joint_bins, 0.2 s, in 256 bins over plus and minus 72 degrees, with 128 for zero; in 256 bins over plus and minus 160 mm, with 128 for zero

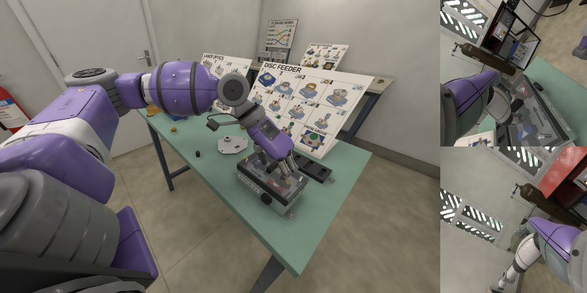R joints 51 118 31 134 -120 75 -6, 454 -298 496, 96 27 5, 28 -95 -11, 96, tips 15 -12 123, 21 106 124, 4 106 125, -13 107 122. L joints 137 76 -100 121 113 -51 -58, 461 192 89, 35 -4 -94, 1 100 -3, 44, tips 15 -20 124, 23 -83 125, 6 -75 125, -10 -40 65. Torso joints 332. Base. Head 49 37. Camera 168 66 375, 52 60 -61, 76 -65 0

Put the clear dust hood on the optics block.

128 128 128 128 128 128 128 255 128 128 128 128 128 128 128 128 128 128 128 128 128 128 128 128 128 127 128 104 129 124 127 128 130 128 128 130 127 127 128 128 128 128 128 128 128 128
